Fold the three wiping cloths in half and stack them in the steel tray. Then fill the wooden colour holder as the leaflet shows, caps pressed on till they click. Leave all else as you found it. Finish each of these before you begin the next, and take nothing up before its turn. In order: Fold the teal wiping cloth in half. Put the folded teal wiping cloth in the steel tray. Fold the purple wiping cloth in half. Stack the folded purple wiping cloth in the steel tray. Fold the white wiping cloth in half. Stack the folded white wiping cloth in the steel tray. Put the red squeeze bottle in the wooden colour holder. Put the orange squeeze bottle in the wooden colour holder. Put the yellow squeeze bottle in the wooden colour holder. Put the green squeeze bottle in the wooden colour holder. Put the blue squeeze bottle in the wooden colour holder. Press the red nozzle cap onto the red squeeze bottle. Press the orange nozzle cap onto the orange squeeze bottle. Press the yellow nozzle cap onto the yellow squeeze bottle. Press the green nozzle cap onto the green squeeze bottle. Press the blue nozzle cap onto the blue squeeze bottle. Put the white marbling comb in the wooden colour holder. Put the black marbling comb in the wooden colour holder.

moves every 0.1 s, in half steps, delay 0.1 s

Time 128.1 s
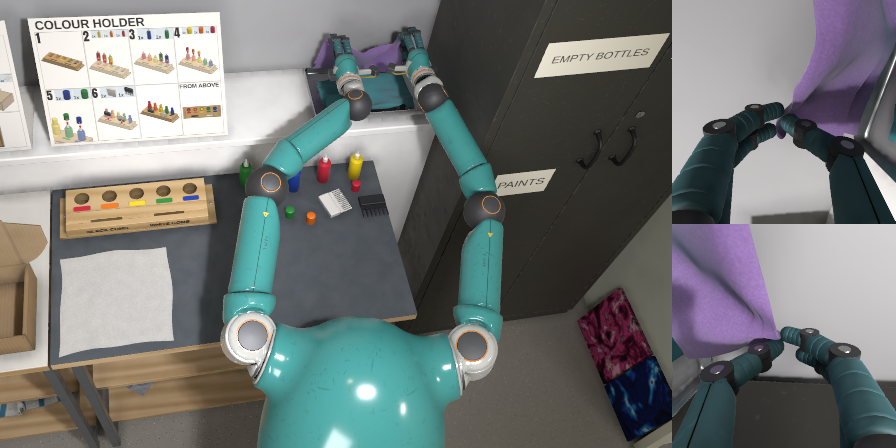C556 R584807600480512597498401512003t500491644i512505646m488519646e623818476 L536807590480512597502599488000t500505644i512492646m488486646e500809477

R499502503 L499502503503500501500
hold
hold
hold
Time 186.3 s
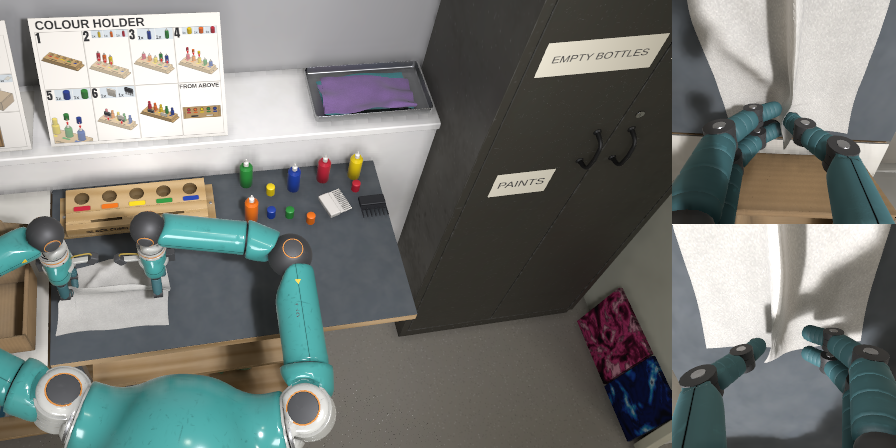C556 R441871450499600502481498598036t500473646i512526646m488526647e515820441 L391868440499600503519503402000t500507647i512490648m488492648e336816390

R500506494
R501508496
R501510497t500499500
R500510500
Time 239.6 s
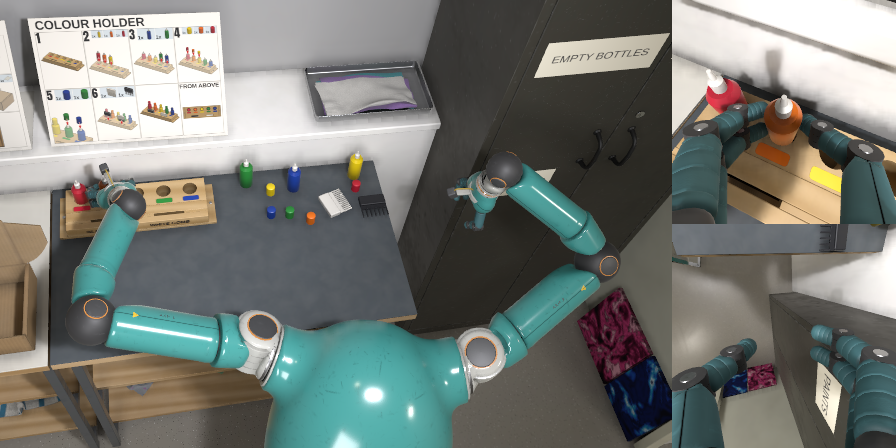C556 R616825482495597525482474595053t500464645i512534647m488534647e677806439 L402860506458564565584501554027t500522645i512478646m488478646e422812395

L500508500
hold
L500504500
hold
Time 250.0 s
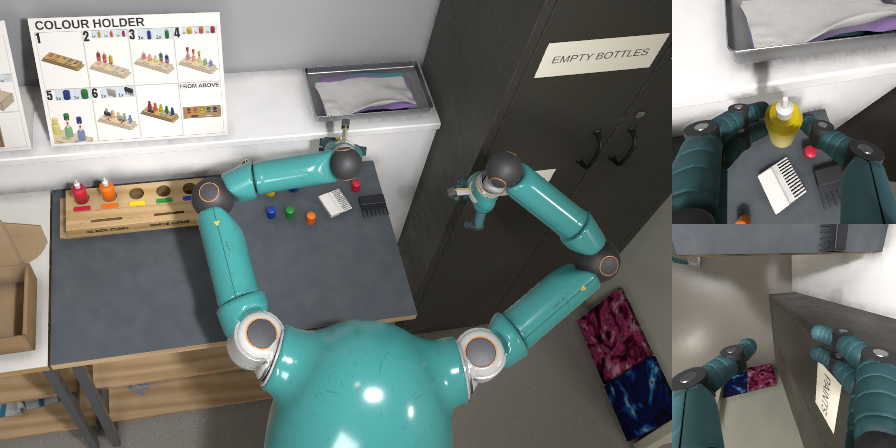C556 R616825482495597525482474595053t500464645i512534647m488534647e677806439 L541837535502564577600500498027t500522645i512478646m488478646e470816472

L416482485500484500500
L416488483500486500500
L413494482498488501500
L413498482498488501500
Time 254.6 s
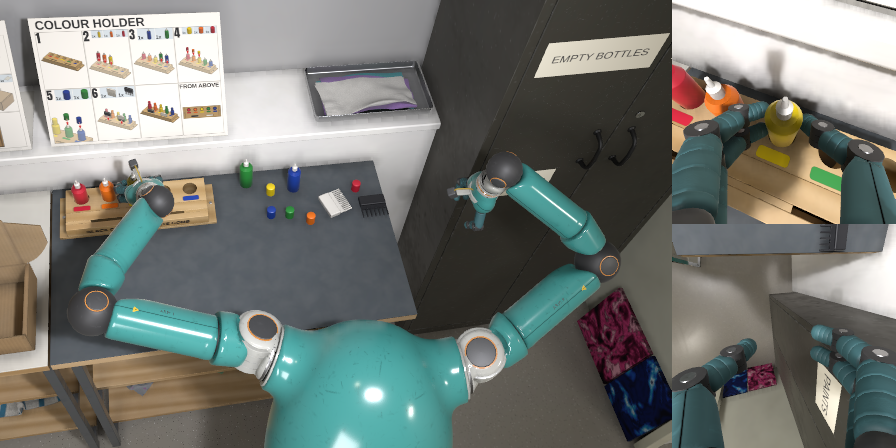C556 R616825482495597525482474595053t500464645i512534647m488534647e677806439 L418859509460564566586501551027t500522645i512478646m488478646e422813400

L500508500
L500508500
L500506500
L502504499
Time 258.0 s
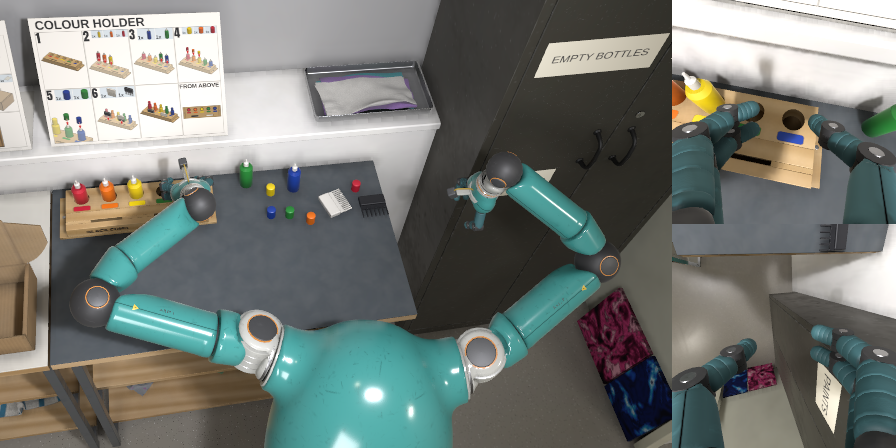C556 R616825482495597525482474595053t500464645i512534647m488534647e677806439 L451851508473564572594501534047t500533646i512469646m488468647e422814407

L585508530500516500500
L581510533500516500500
L580510535500514500500
L573510534500512500500
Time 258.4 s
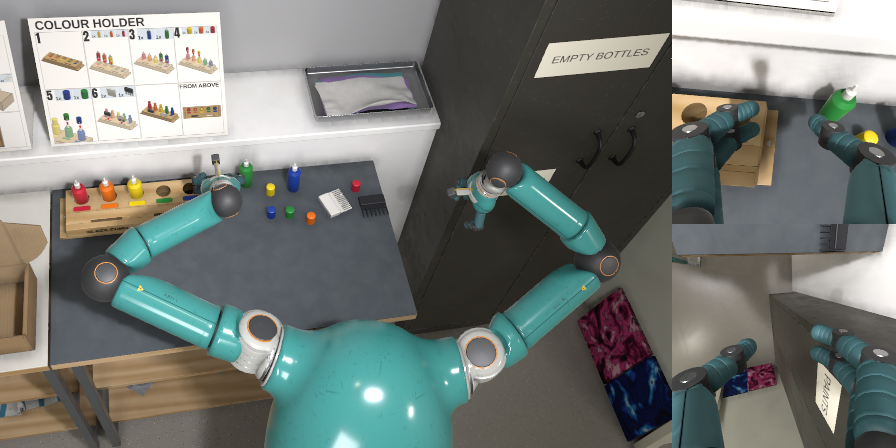C556 R616825482495597525482474595053t500464645i512534647m488534647e677806439 L469853515483564575597500522047t500533646i512469646m488468647e424817422

L563508529500510500500
L545506520500508500500e518506540
L532504514502506499500e513500525
L518500509
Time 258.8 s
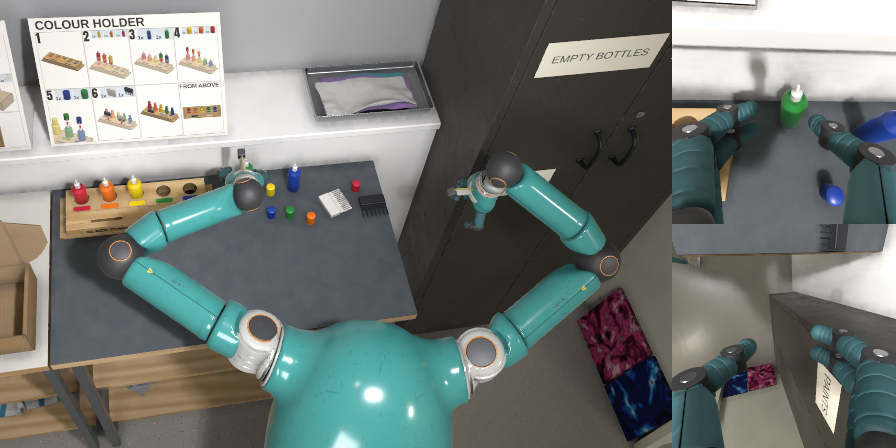C556 R616825482495597525482474595053t500464645i512534647m488534647e677806439 L483855521488565575599500515047t500533646i512469646m488468647e429820435

hold
hold
hold
L499504503
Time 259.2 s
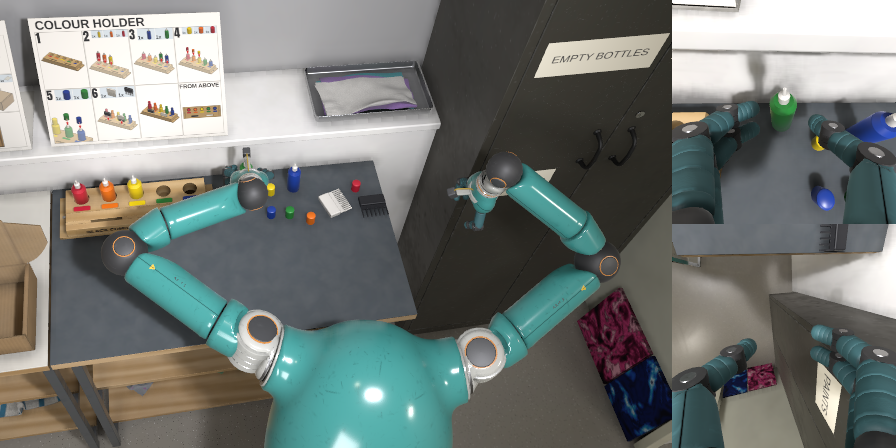C556 R616825482495597525482474595053t500464645i512534647m488534647e677806439 L485855522490564576599500514047t500533646i512469646m488468647e430820437

L499508504t500499500m500501500
L499512509
L498514511501500502500
L497516516i500501500m500501500
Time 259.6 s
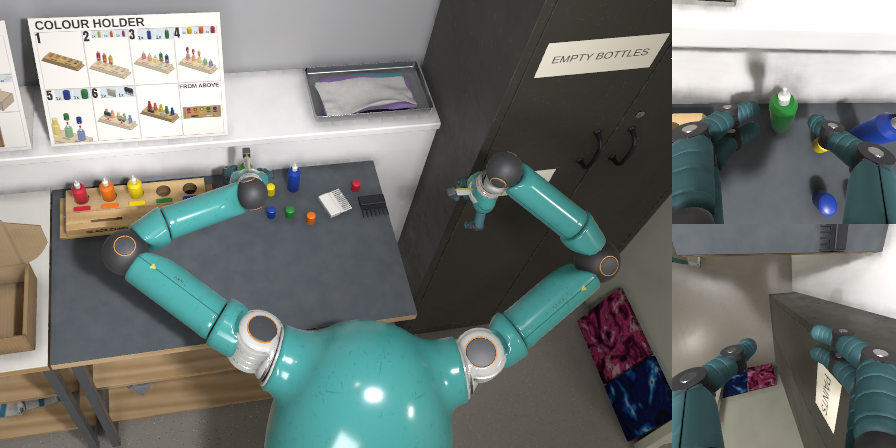C556 R616825482495597525482474595053t500464645i512534647m488534647e677806439 L485857524490564576599500514046t500532646i512469646m488469647e430820438

L498518518i500500501
L498520518t500496499i500502500m500503500
L497520516t500498500i500502500m500502500
L499518515t500496499i500503499m500503499
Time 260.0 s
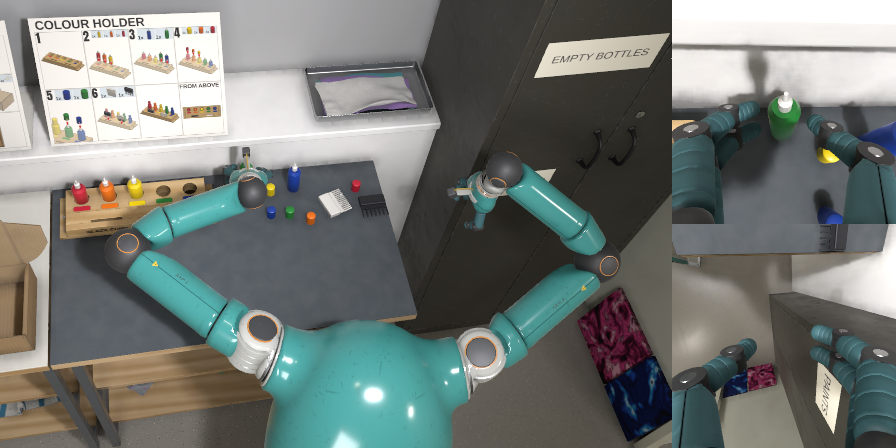C556 R616825482495597525482474595053t500464645i512534647m488534647e677806439 L484861528489564576599501514043t500530645i512469647m488470647e431822440

L498514513501500502500t500501500i500501500m500500501
L499512509m500499500
L500508506m500499500
hold
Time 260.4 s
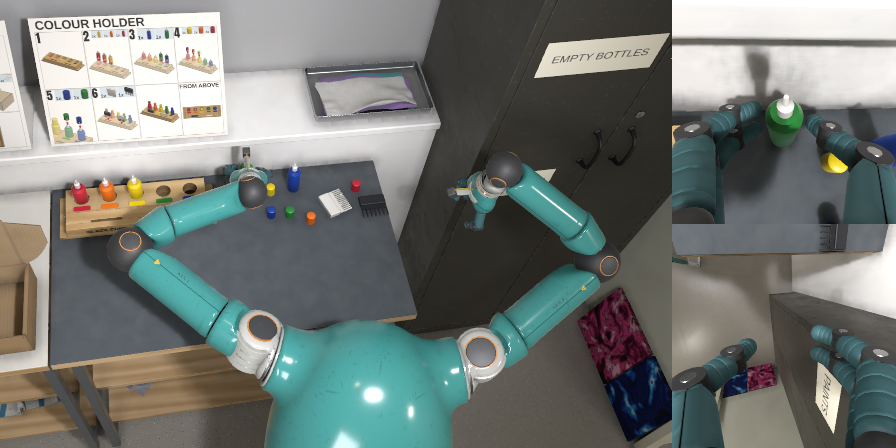C556 R616825482495597525482474595053t500464645i512534647m488534647e677806439 L484864530489564576599501514042t500530645i512471646m488471647e432824442

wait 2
Lt500492500i500508500m500508500
Lt500499500i500501500m500501500
Lt500496499i500504499m500503499
Lt500496500i500505500m500505500
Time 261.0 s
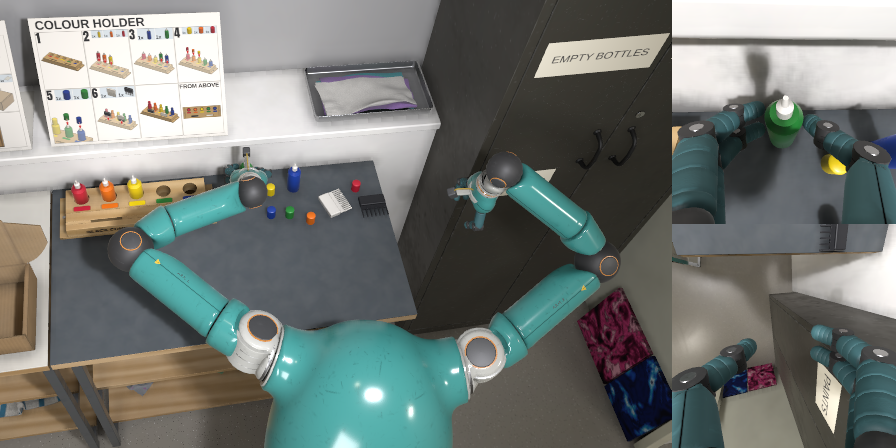C556 R616825482495597525482474595053t500464645i512534647m488534647e677806439 L484864530489564576599501514035t500526645i512474647m488474646e432824442

Lt500496500i500504500m500504500
Lt500497501i500504501m500504501
Lt500502500i500505500m500499500
Lt500497499i500502499m500502499
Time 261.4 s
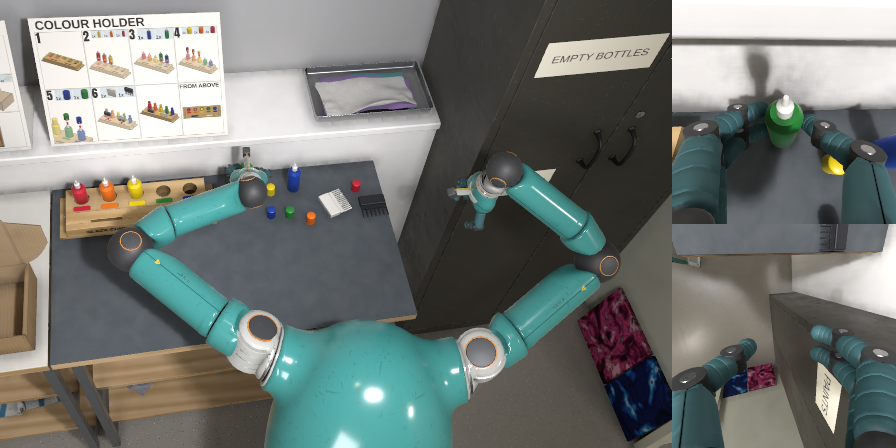C556 R616825482495597525482474595053t500464645i512534647m488534647e677806439 L484864530489564576599501514030t500524646i512478647m488477647e432824442

Lt500492497i500504498m500505498
Lt500488497i500506498m500508498
Li500507498
Li500508498m500508498
hold
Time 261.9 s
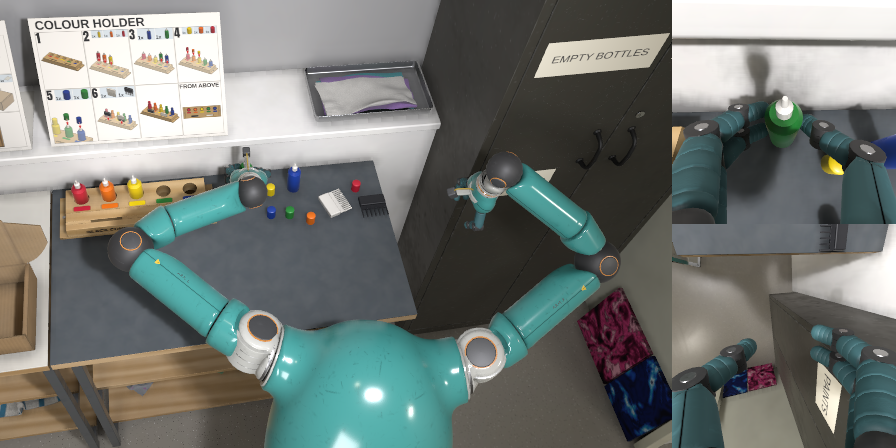C556 R616825482495597525482474595053t500464645i512534647m488534647e677806439 L484864530489564576599501514027t500522645i512478646m488478646e432824442

hold
L499488498
L501474496
L502458489
L504446482
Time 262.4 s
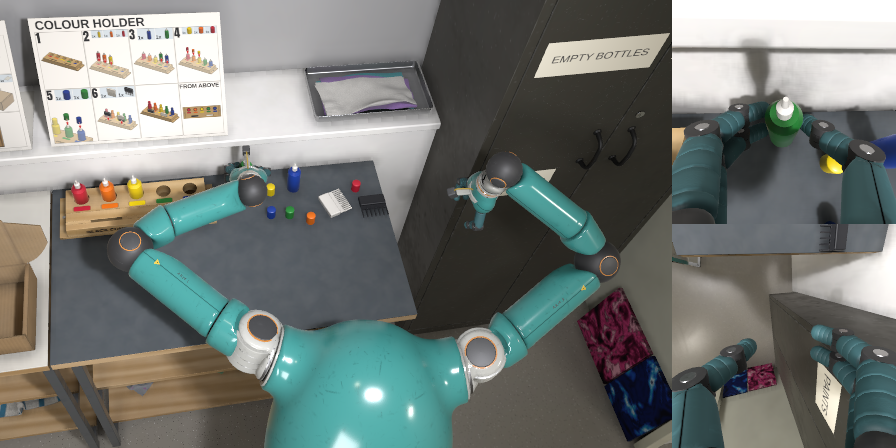C556 R616825482495597525482474595053t500464645i512534647m488534647e677806439 L484861530489564576599501514027t500523645i512479646m488478646e432823441

L496438476
L483440474500496500500
L459458478499490498500
L438476479499484498500
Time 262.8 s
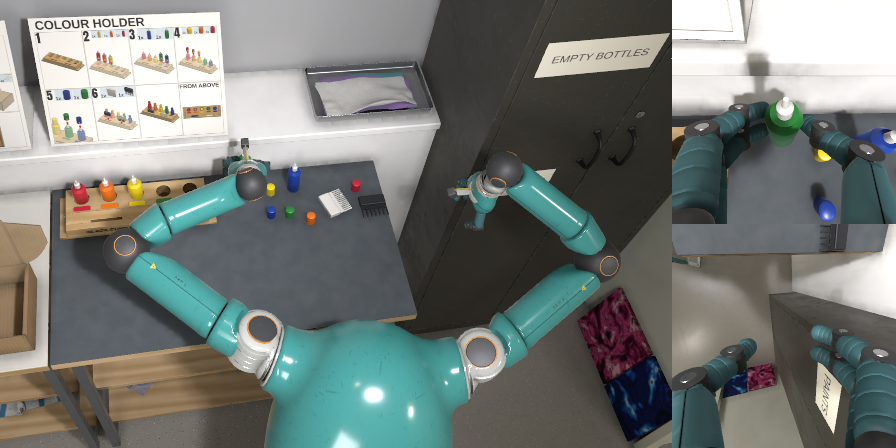C556 R616825482495597525482474595053t500464645i512534647m488534647e677806439 L483849525488564576599501515027t500523645i512479646m488478646e430819438

L426486482499482498500
L421488481500482500500
L421490481500482500500
L422492483500482500500
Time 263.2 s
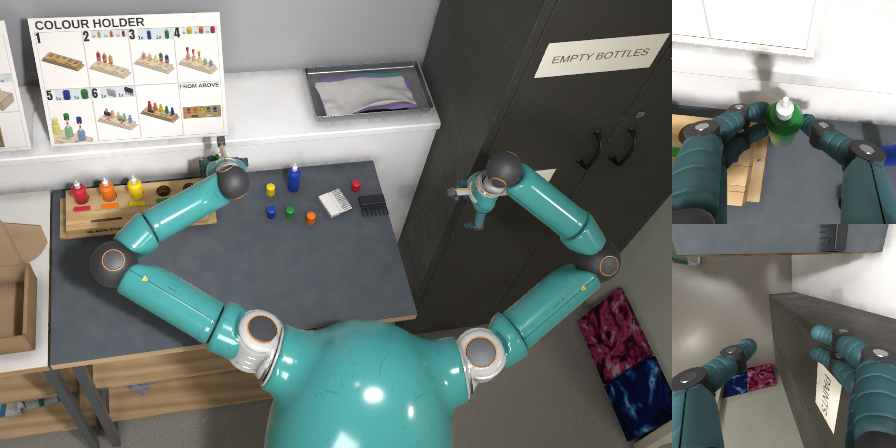C556 R616825482495597525482474595053t500464645i512534647m488534647e677806439 L467845520479564574596500527027t500523645i512479646m488478646e426817427

L420496483498482501500
L422500483499482503500
L423504485499482503500
L425510486499482503500
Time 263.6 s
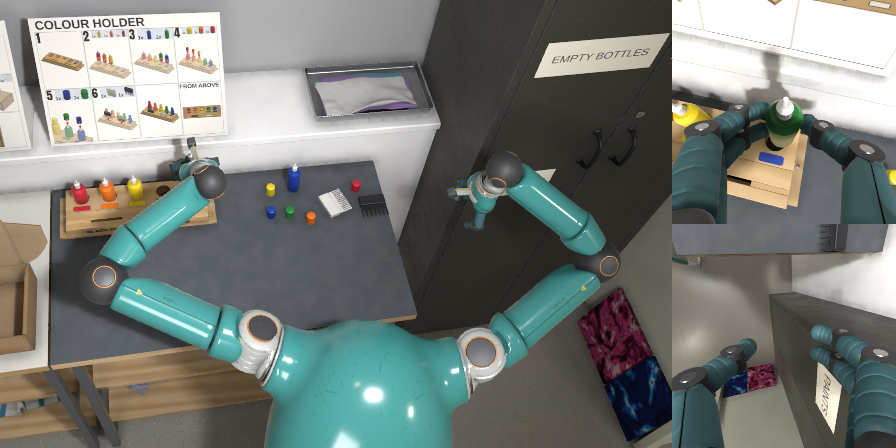C556 R616825482495597525482474595053t500464645i512534647m488534647e677806439 L450844516469564570592501540027t500523645i512479646m488478646e423815417

L440524487501488502500
L456534490
L471534495500498500500e495504480
L480526497
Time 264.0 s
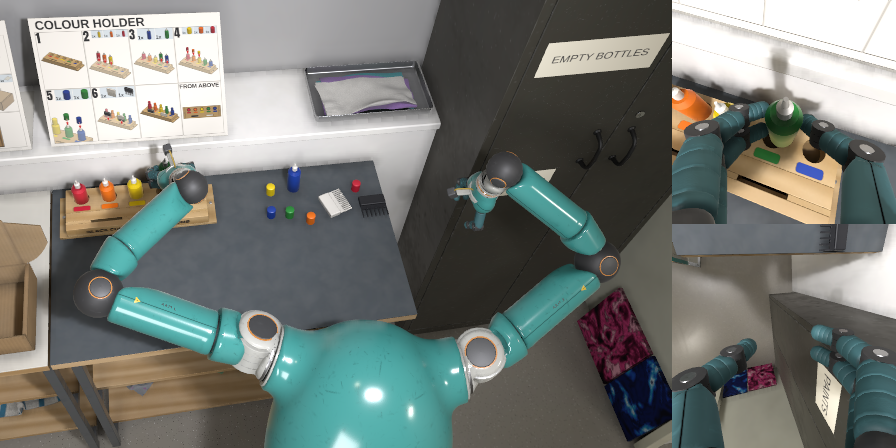C556 R616825482495597525482474595053t500464645i512534647m488534647e677806439 L436848513462564567588502548027t500523645i512479646m488478646e423814410

L491512499
hold
hold
hold
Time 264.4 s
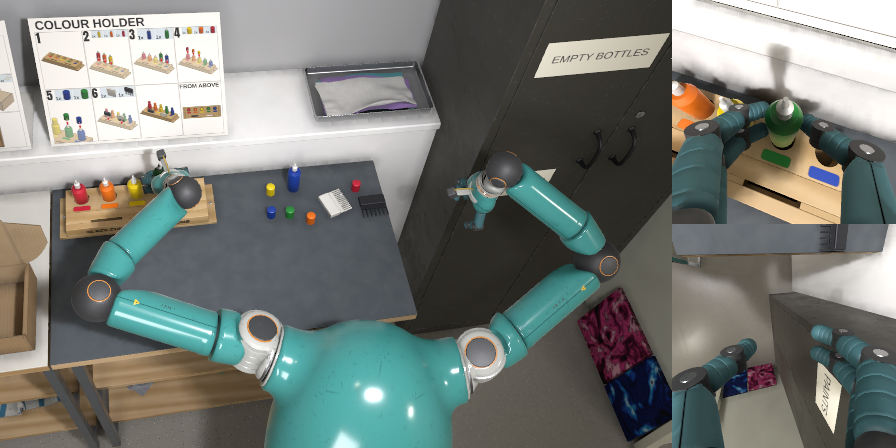C556 R616825482495597525482474595053t500464645i512534647m488534647e677806439 L434852513462564567588502548027t500523645i512479646m488478646e422815408

L502502499
L500504500499500498500
L500504500
L500506500501500497500
L500510500
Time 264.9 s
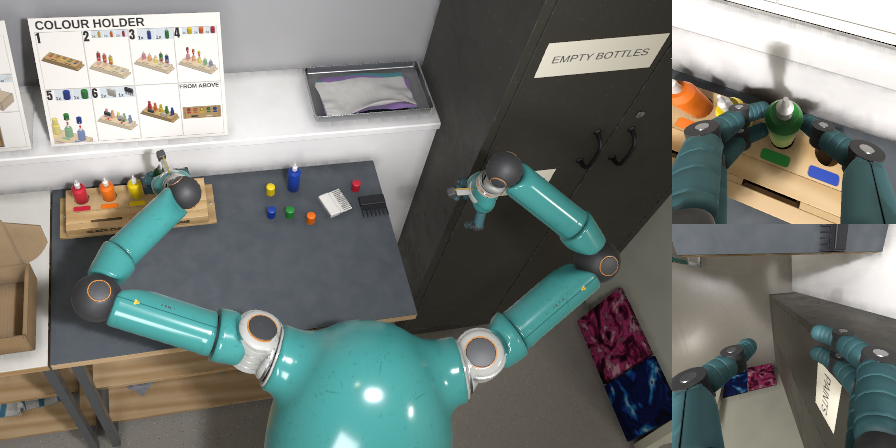C556 R616825482495597525482474595053t500464645i512534647m488534647e677806439 L434853513462564567588501548027t500523645i512479646m488478646e422815408

L500510500
L500510500
L500512500
L499512498
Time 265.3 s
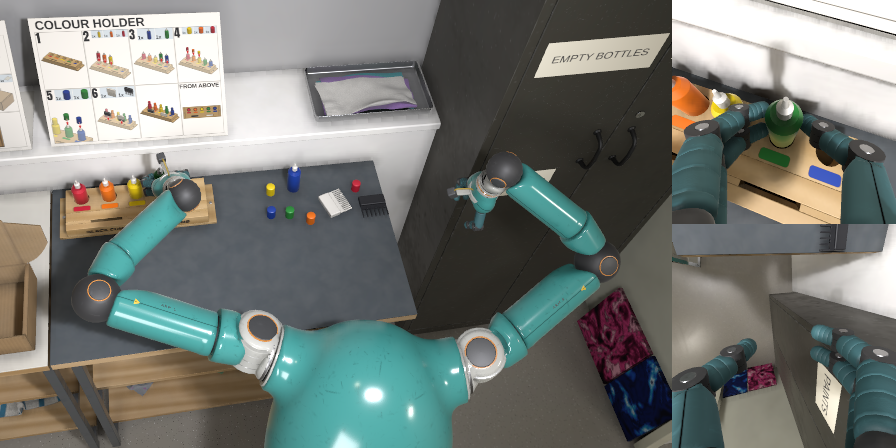C556 R616825482495597525482474595053t500464645i512534647m488534647e677806439 L434855513463564567588500548027t500523645i512479646m488478646e422815408

L499510498
L500508500
L500510500
L500510500
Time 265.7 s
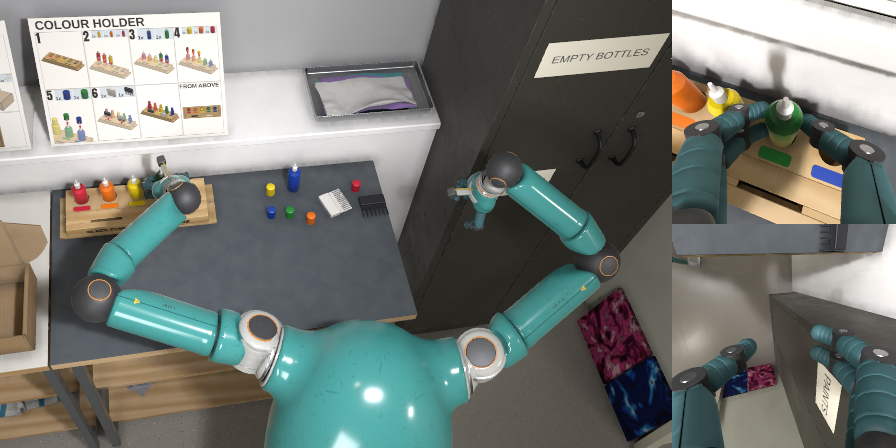C556 R616825482495597525482474595053t500464645i512534647m488534647e677806439 L434858513463564567588501548027t500523645i512479646m488478646e422815408

L500510500
L500512500
L500512500
L500508500
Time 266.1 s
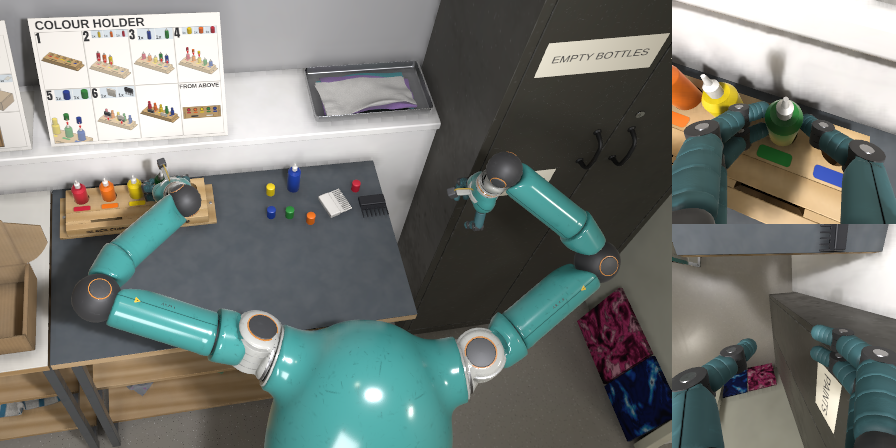C556 R616825482495597525482474595053t500464645i512534647m488534647e677806439 L434860513463564567588501548027t500523645i512479646m488478646e422815408

L502506499
L502506499
L500506500
hold
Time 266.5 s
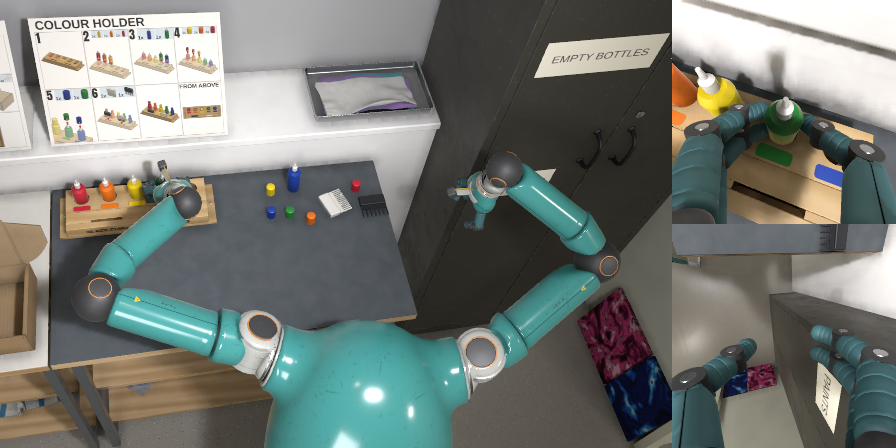C556 R616825482495597525482474595053t500464645i512534647m488534647e677806439 L434862513463564567588500548027t500523645i512479646m488478646e422815408

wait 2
Lt500493498i500505499m500506499
L500500500t500498500i500502500m500502500
Lt500501500i500499500m500499500
Lt500502500i500498500m500498500
Lt500503500i500497500m500497500
Lt500504500i500496500m500496500
Lt500505500i500494500m500495500
Lt500504500
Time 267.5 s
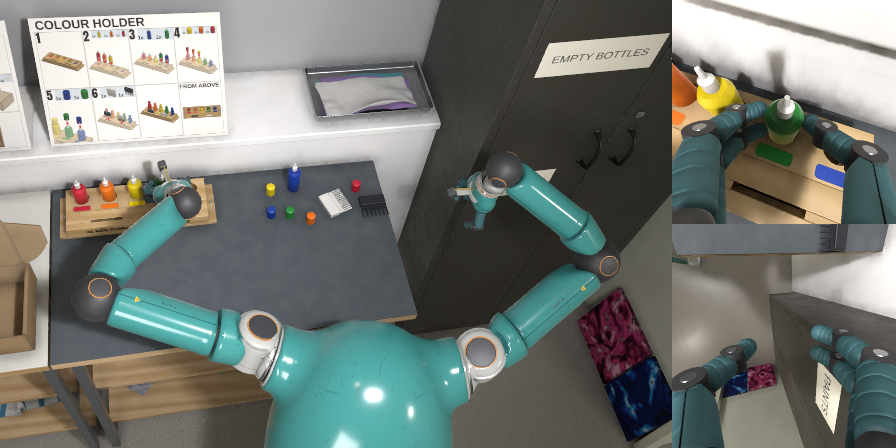C556 R616825482495597525482474595053t500464645i512534647m488534647e677806439 L434862513463564567588501548034t500527645i512475647m488475646e422815408

Lm500497500
Li500498500
hold
hold
L504488492t500501500i500499500m500499500
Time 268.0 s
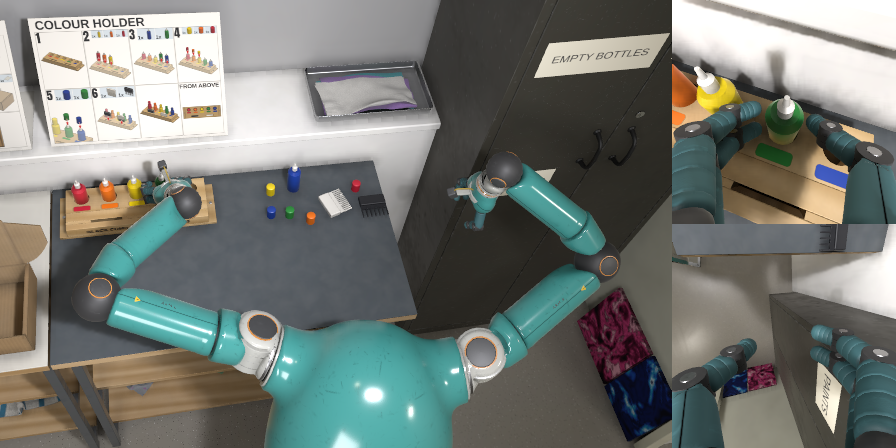C556 R616825482495597525482474595053t500464645i512534647m488534647e677806439 L434862513463564567588501548043t500531646i512470647m488471646e422815408

L507474485t500502500i500498500m500498500
L513460476
L520450472500502500500t500502500m500498500
L538456476500506500500
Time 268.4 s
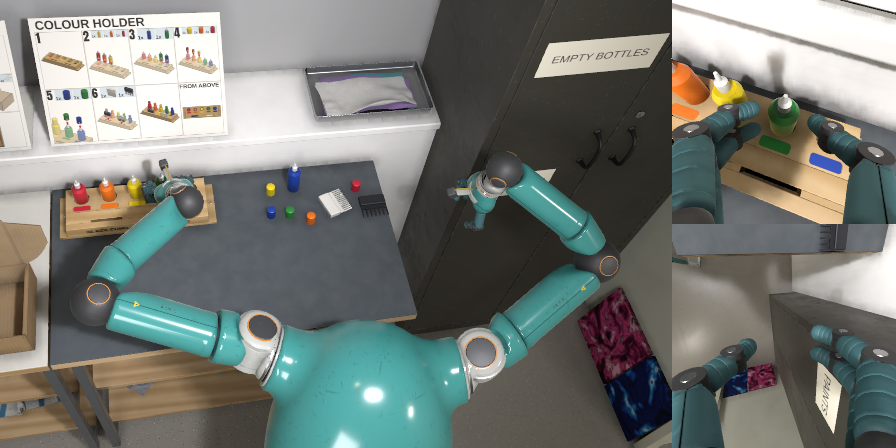C556 R616825482495597525482474595053t500464645i512534647m488534647e677806439 L436855509463564567588501548046t500532645i512469647m488469646e422814406

L557466486500510500500
L574486500500516500500
L584500511500520500500
L589504513500522500500
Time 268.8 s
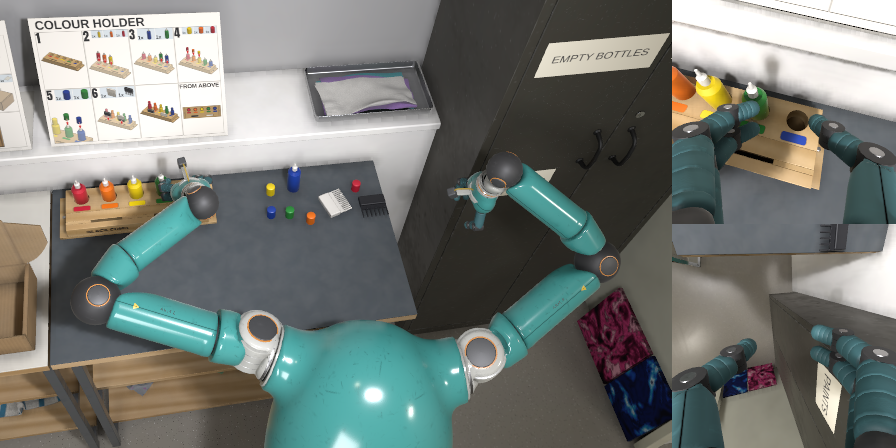C556 R616825482495597525482474595053t500464645i512534647m488534647e677806439 L450850507469564570592501539048t500533645i512469647m488468646e422814406

L589506513499522498500
L591506513499524498500
L590506515500522500500
L588506516500520500500e515508562
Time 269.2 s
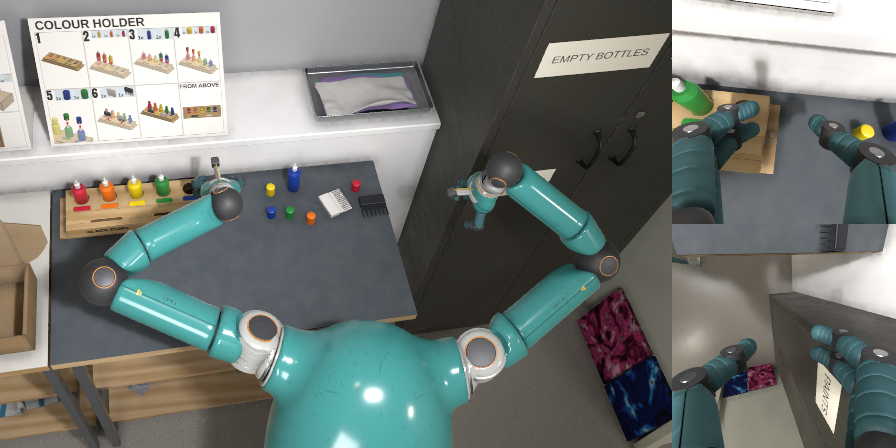C556 R616825482495597525482474595053t500464645i512534647m488534647e677806439 L470851510482564574597500523048t500533645i512469647m488468646e424816418

L589508518500520500500e524506568
L589506520500520500500
L588508520500518500500
L588508522500518500500
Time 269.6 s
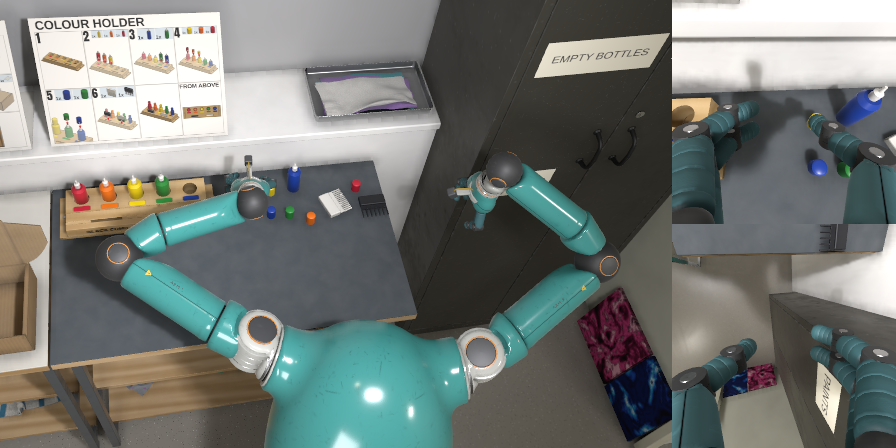C556 R616825482495597525482474595053t500464645i512534647m488534647e677806439 L490853515493565576600500509048t500533645i512469647m488468646e428818433

L586508523502516499500
L579508521502514499500e538510559
L567508517500514500500e535504547
L551504514500510500500
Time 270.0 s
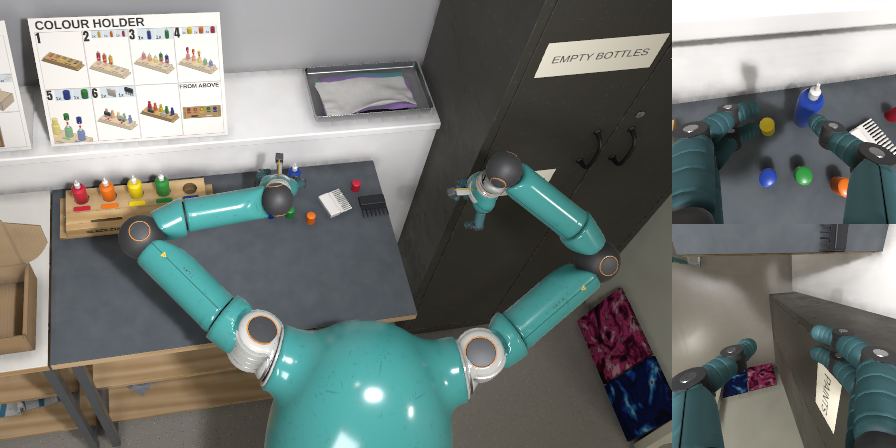C556 R616825482495597525482474595053t500464645i512534647m488534647e677806439 L508854520502564577600500497048t500533645i512469647m488468646e437821448

L535504509500506500500
L517502505500504500500
L504500501
hold
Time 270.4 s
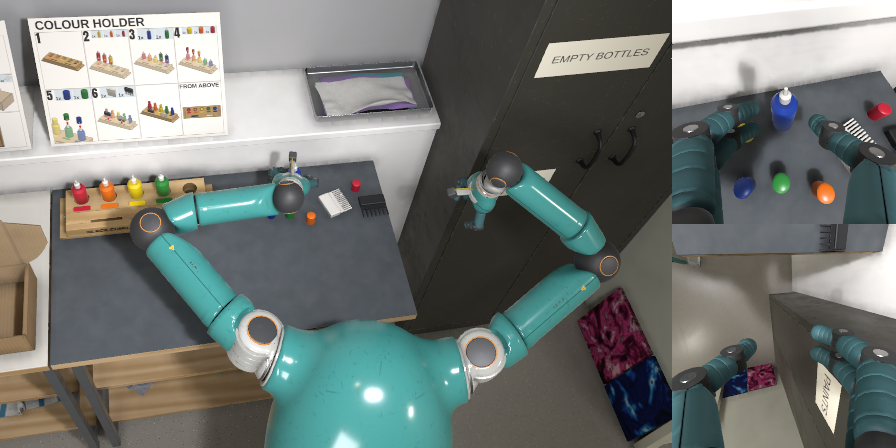C556 R616825482495597525482474595053t500464645i512534647m488534647e677806439 L514855522506564576600500493048t500533645i512469647m488468646e441821454

hold
L499504503
L500506506t500499500i500501500m500501500
L501510510
L502514512
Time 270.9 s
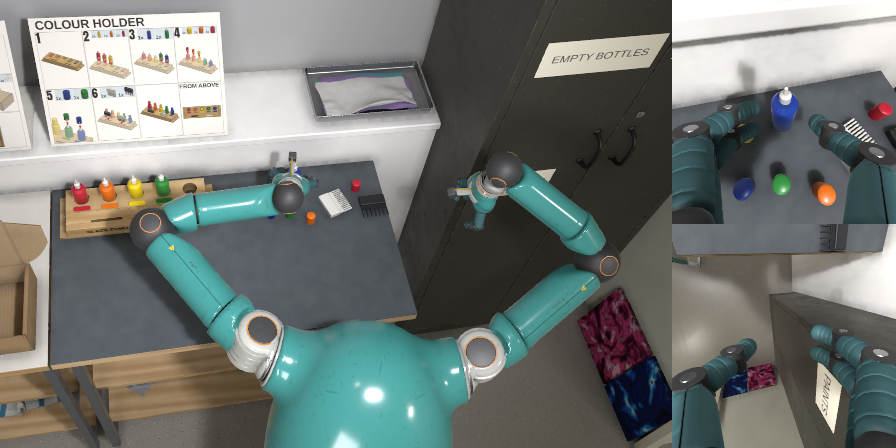C556 R616825482495597525482474595053t500464645i512534647m488534647e677806439 L514856522506564576600500492047t500533645i512469647m488468646e441822454

L501518515t500499500m500501500
L502520516
L502520516503500501500t500496499i500503499m500503499
L502520516t500498500i500502500m500502500
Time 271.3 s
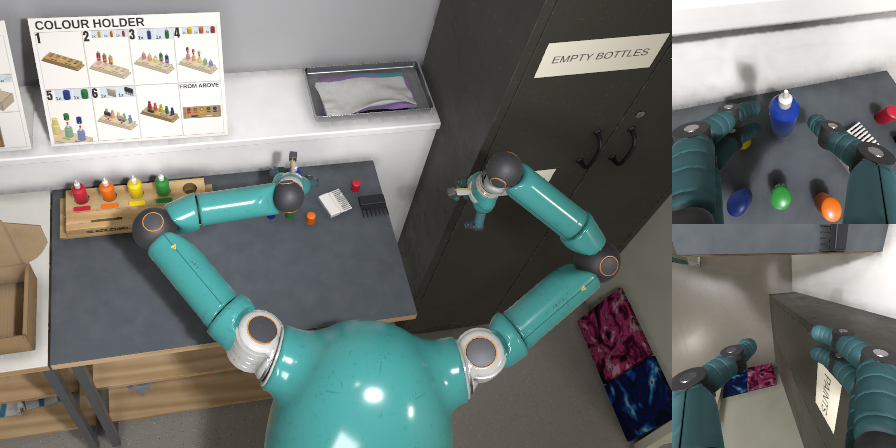C556 R616825482495597525482474595053t500464645i512534647m488534647e677806439 L515859525506564576600500492046t500532645i512469647m488469646e442824455

L503518516t500497500i500503500m500502500
L503514514t500501500i500500501m500500501
L501510510t500501500i500499500
L500508506i500499500
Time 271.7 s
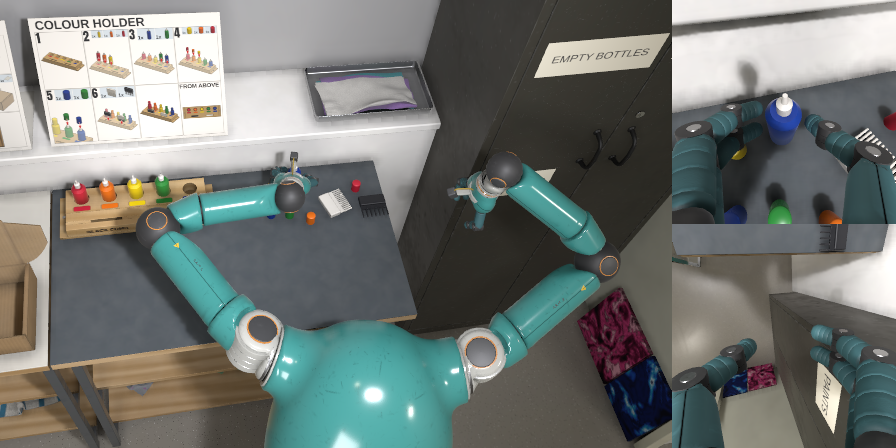C556 R616825482495597525482474595053t500464645i512534647m488534647e677806439 L515863529505564577600501492041t500529645i512472647m488471646e444826457

hold
hold
hold
Lt500492500i500509500m500509500
Lt500499500i500501500m500502500
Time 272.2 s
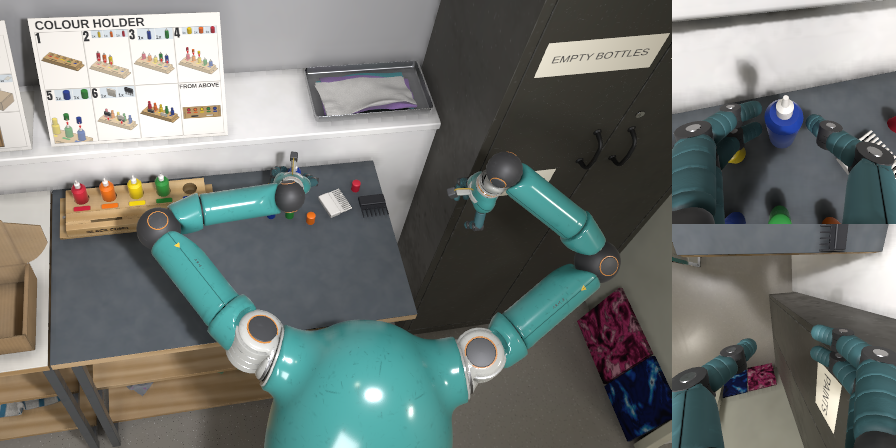C556 R616825482495597525482474595053t500464645i512534647m488534647e677806439 L515864530505564577600501492042t500530645i512471647m488471647e444827457

Lt500495499i500504499m500505499
Lt500496500i500505500m500506500
Li500505500m500505500
Lt500501501i500504500m500501500
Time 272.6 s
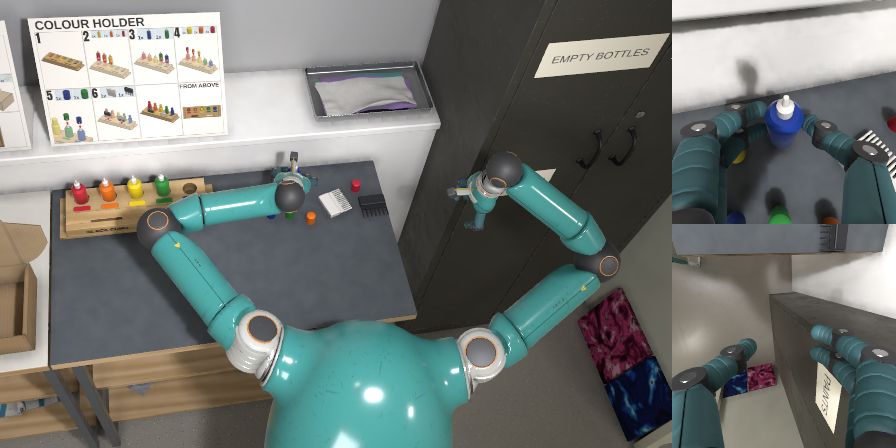C556 R616825482495597525482474595053t500464645i512534647m488534647e677806439 L515864530505564577600501492031t500525645i512477647m488477647e444827457

Lt500499500i500501500m500502499
Lt500494498i500503499m500505498
Lt500489497i500506498m500508498
Lt500488496i500508497m500509497
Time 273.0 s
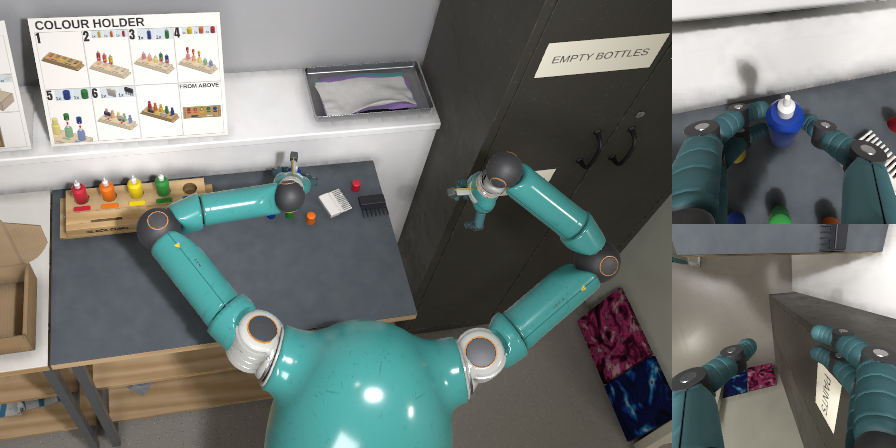C556 R616825482495597525482474595053t500464645i512534647m488534647e677806439 L515864530505564577600501492029t500524645i512478647m488478647e444827457

Li500508498
Lm500510498
hold
hold
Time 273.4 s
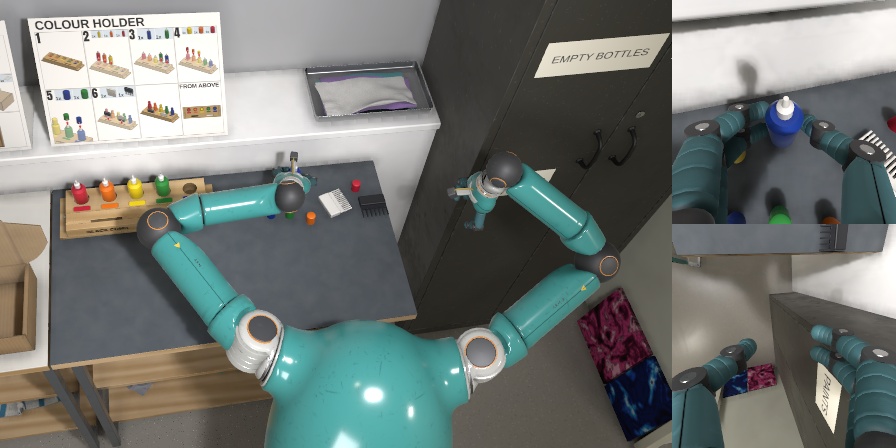C556 R616825482495597525482474595053t500464645i512534647m488534647e677806439 L515864530505564577600501492027t500523645i512479646m488478647e444827457

L500488500
L502472499
L501452497
L499440496e505470496
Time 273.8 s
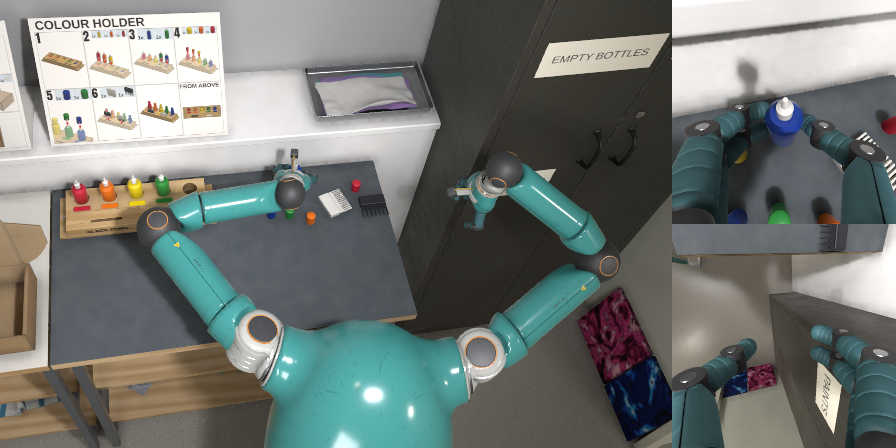C556 R616825482495597525482474595053t500464645i512534647m488534647e677806439 L515860529505564577600501493027t500523645i512479646m488478647e444826457

L488436496500496500500e496466489
L472442493500492500500
L447460489500488500500
L428480487500484500500
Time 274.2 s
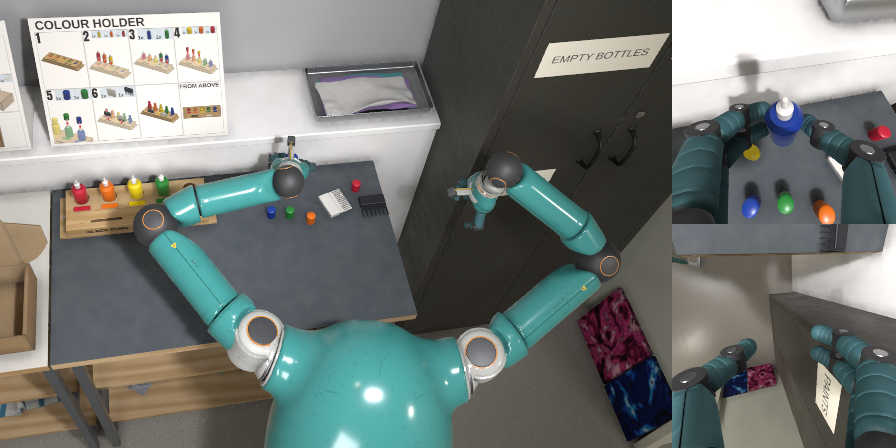C556 R616825482495597525482474595053t500464645i512534647m488534647e677806439 L511847528502564577600501496027t500523645i512479646m488478647e443819455

L417490487500480500500
L415492487500480500500
L417494487499480498500
L417494487499478498500
